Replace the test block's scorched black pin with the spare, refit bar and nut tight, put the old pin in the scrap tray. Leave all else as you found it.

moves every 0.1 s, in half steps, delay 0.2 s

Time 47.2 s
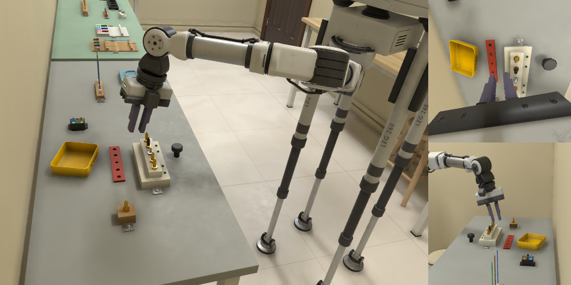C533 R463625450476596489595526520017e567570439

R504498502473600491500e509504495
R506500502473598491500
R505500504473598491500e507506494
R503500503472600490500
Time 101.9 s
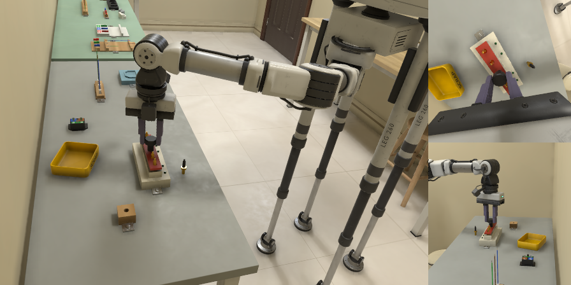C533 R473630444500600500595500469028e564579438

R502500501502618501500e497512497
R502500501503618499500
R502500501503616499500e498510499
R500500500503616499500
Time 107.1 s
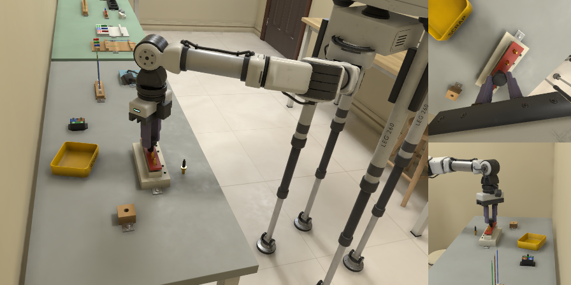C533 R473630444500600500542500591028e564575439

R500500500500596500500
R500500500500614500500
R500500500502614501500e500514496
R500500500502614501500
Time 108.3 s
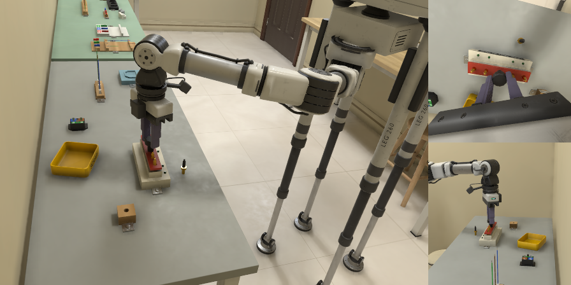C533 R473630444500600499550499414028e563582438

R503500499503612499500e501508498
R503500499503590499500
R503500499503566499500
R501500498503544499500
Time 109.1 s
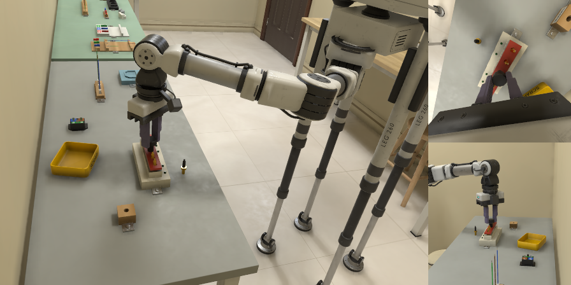C533 R473630444500600500445500416028e563585437

R500500500500496500500
hold
hold
hold
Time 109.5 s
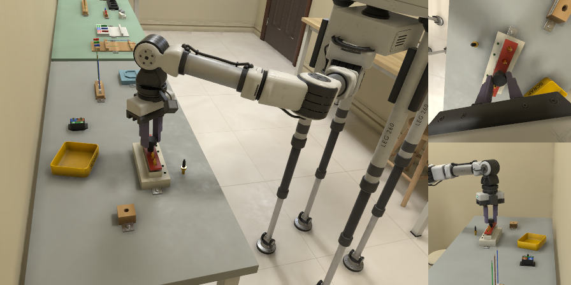C533 R473630444500600500441500419028e563584437

hold
R500500500500510500500
R500500500500524500500
R500500500500534500500
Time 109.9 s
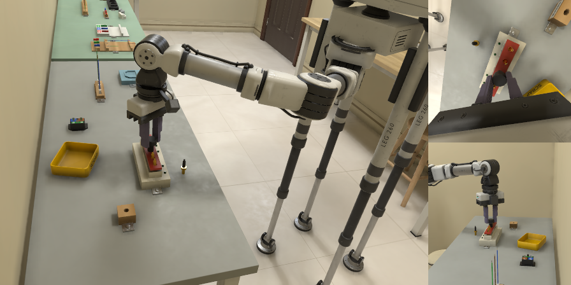C533 R473630444500600500439500421028e563585437

R500500500500534500500
R500500500500524500500
hold
hold
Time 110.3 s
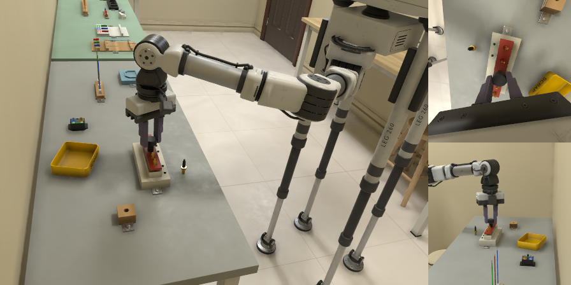C533 R473630444500600500426500433028e563585437

R500500500500504500514
hold
hold
hold
hold
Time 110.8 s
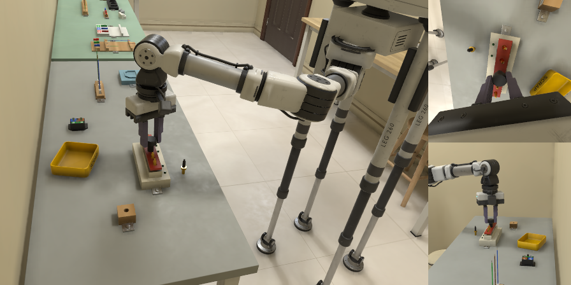C533 R473630444500600500425500434028e563585437

hold
hold
hold
R500478500500502500500
R504460500499510502484
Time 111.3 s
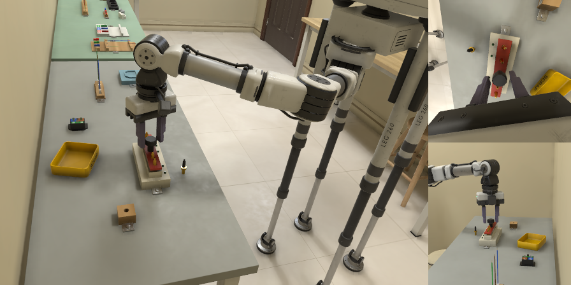C533 R473630444500600500424500434042e563585437

R518460499495544507500
R535474495492578510500e549488475
R542486494487596510500e564490471
R543492496484600508500
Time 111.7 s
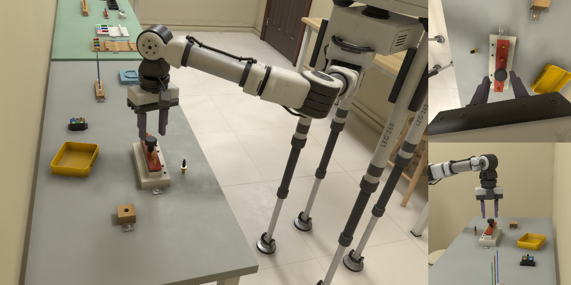C533 R477623444495600497408494461027e568582435

R543498496480600507500
R544504494479600504500e567508476
R541512496477598503500e563512479
R540522497475592503500e564514481
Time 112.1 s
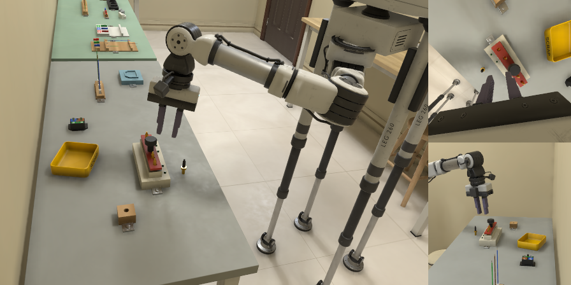C533 R485622443486598490404489527026e583583429

R531538498478574500500
R522548499486552498500
R511542500492528499500
R505530498496510500500
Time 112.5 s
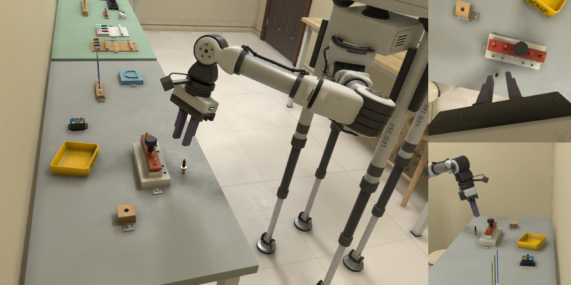C533 R493629442476596485441498581026e593588425

R500516500
R500506500
hold
hold
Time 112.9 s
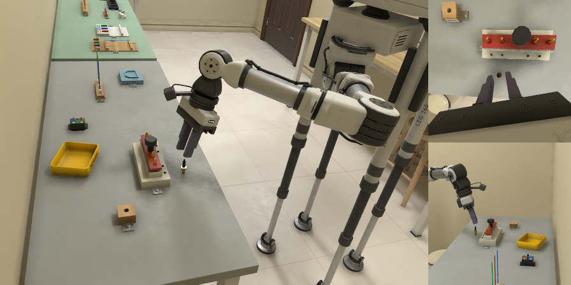C533 R494634442475596484445500583026e595590425

R500500500
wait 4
R503512497500502500496
R504526495500504500500
R504532495
R502532496
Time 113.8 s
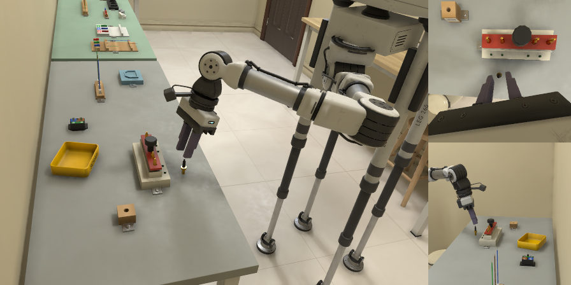C533 R494636441475596484446500584026e596592425

R501526498
R500518500
R500512500
Re500496500
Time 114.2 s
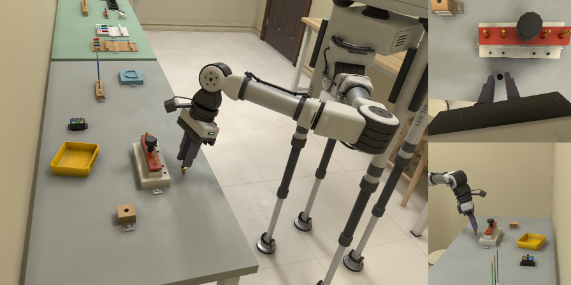C533 R495642441475596484446500584022e596595424

hold
hold
hold
R500500500500500500478
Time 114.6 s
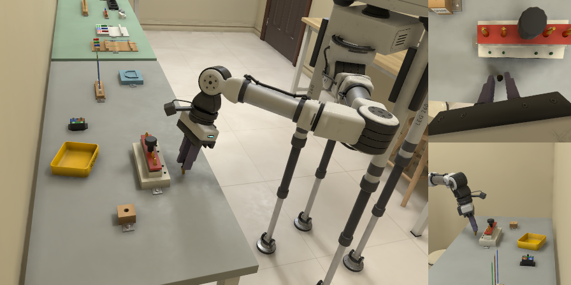C533 R495643441475596484446500584022e596595424

hold
hold
hold
hold
hold
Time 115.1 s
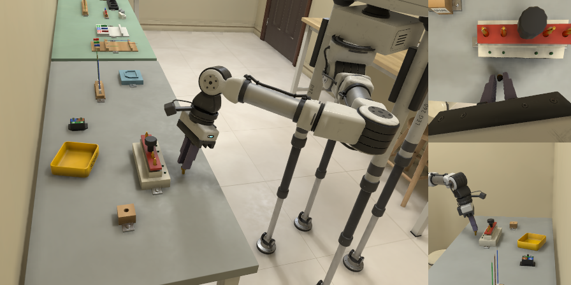C533 R495643441475596484446500584007e596595424

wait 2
R500480500
R500456500
R496426500
R487406499500502500500e484450508
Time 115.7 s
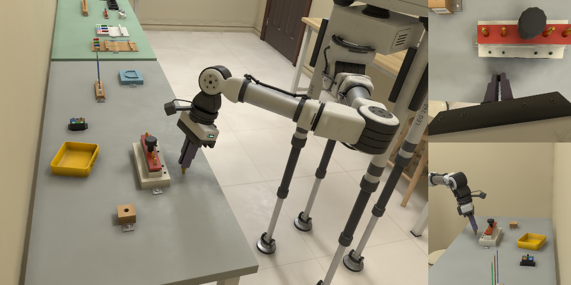C533 R495638441475596484446500584007e596593424

R470402498499504502500e469446513
R449412498498504504500e456454516
R423444498497506507500
R401476497494508508500
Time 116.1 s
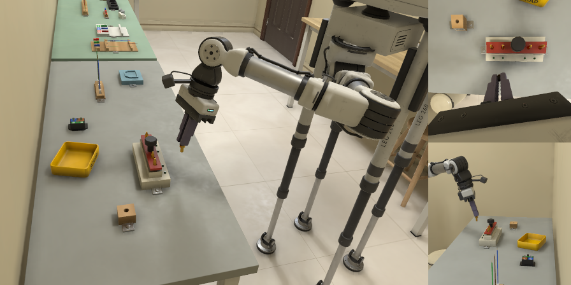C533 R488618441474595484448499585007e590582427

R389494497494508508500
R383498499495508511500e414500533
R380500497495508513500e416502539
R380500497493510512500e416504545
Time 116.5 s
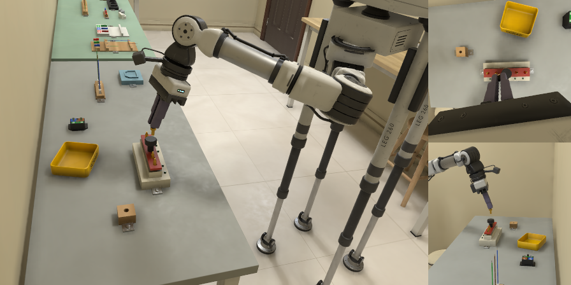C533 R465615441467593484453499588007e572582433

R380504497493510512500
R382508498493508512500
R390526497494508510500
R408546498494508508500
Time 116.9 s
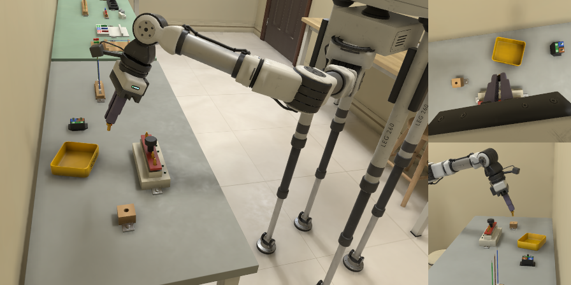C533 R443615440460590483459499591007e552583445

R438560498495504507500
R467562497496502505500
R486548496e497520501
R496530498
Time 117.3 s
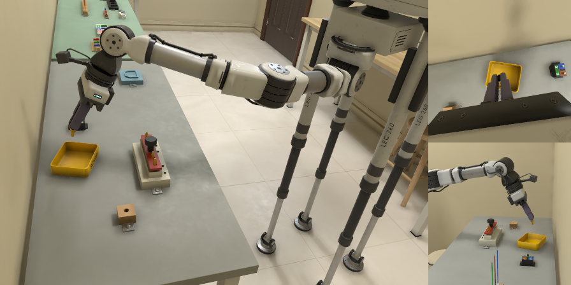C533 R426624440455587481463500593007e542590453

R500514500
hold
R500502500
hold
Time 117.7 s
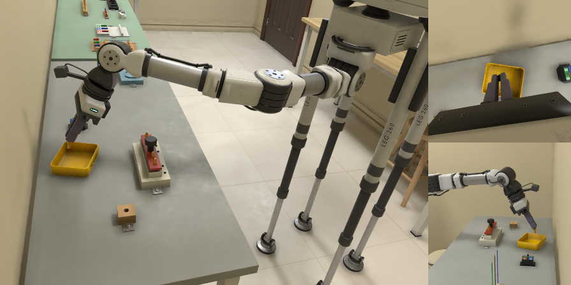C533 R425630440454587481463501593006e542591453

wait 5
R493518497
R487538495
R489546495
R494542498
